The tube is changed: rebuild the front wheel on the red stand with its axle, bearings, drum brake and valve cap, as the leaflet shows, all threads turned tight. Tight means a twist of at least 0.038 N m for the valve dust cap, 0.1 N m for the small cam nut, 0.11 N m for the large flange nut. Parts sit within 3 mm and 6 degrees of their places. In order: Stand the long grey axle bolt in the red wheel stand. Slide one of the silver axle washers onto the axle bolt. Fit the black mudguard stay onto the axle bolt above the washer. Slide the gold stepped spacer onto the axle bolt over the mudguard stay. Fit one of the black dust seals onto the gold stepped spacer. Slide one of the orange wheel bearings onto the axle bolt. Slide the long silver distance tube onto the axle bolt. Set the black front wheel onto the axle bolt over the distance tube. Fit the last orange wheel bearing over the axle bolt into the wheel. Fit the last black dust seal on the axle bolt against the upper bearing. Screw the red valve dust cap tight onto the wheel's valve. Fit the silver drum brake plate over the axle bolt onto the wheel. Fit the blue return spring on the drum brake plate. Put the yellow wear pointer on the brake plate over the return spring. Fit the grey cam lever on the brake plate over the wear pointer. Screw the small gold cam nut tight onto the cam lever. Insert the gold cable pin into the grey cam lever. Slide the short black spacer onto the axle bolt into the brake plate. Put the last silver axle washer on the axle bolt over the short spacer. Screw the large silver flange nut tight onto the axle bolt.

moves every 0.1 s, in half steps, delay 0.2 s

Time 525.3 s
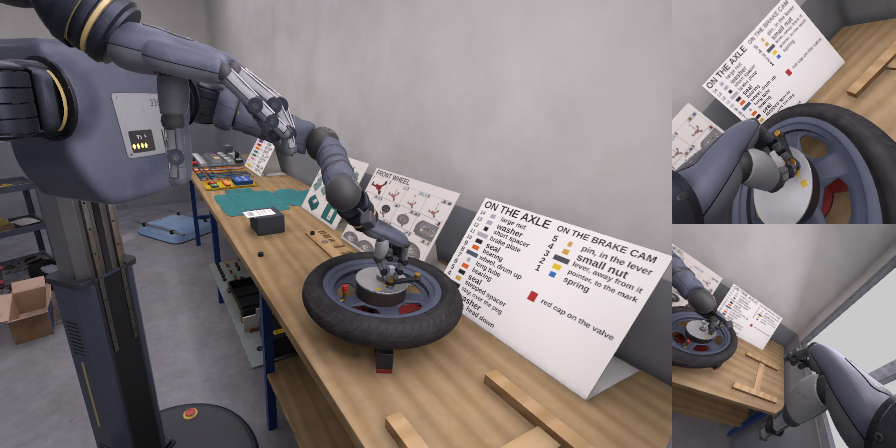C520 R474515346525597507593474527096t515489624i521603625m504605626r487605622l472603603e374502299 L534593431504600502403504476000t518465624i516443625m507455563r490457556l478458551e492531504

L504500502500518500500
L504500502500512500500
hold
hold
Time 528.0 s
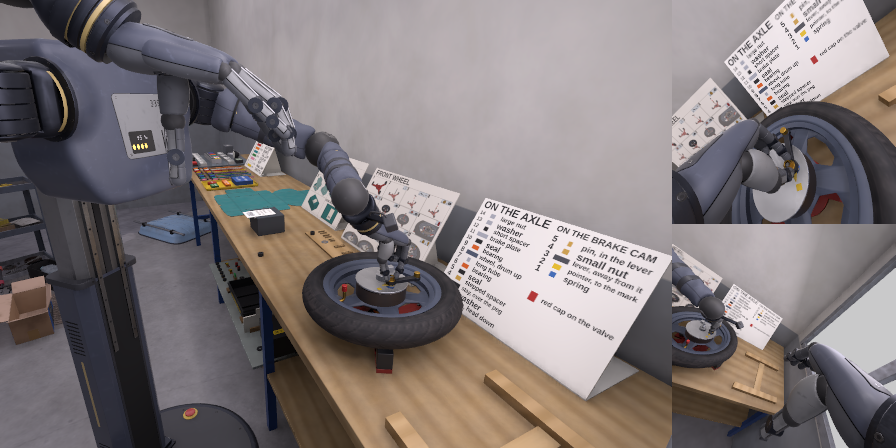C520 R474515346525597507593474527096t515489624i521603625m504605626r487605622l472603603e374502299 L535593432503600502416504445003t513466625i517443626m507454562r490457556l478458551e493534494

hold
hold
L502502504500490500500
L504502504500482500500t501490497i500508497m500501500
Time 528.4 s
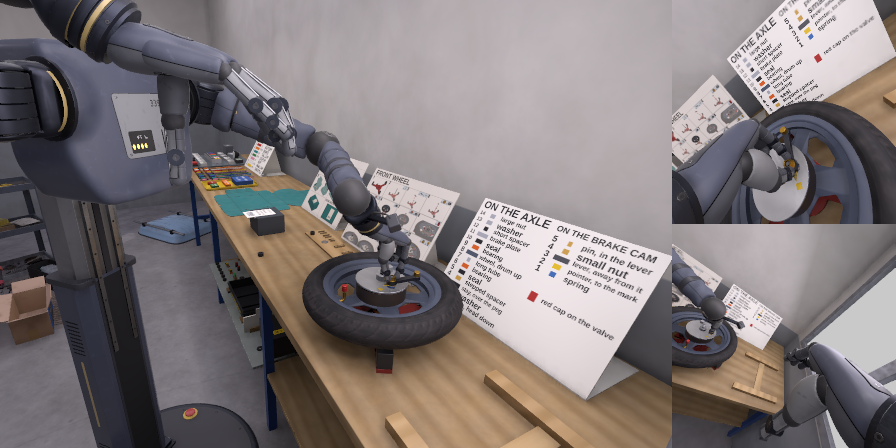C520 R474515346525597507593474527096t515489624i521603625m504605626r487605622l472603603e374502299 L535593432503600502417504444002t513466625i517443626m507454562r490457556l478458551e493534494

L504502502500486500500
Lt501492498i500506498
Lt500498499i501502499m500499500
Lt500501500i501499500
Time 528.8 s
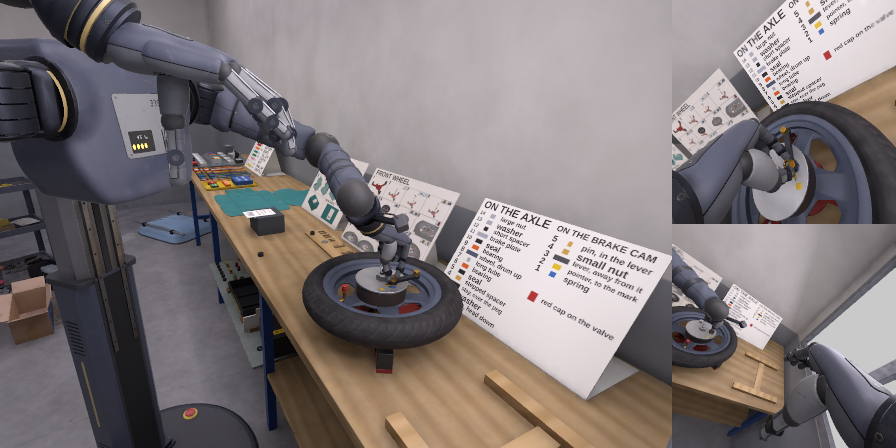C520 R474515346525597507593474527096t515489624i521603625m504605626r487605622l472603603e374502299 L535593432503600503422504437002t513466625i516443625m507455562r490457556l478458551e493534492

Lt500502500i501498500
Lt500503500i500497500
Lt500504500i500496500
Lt501506500i499492500m500500502r500502504l500502504
Lt501503500i498492500m500501504l500501503
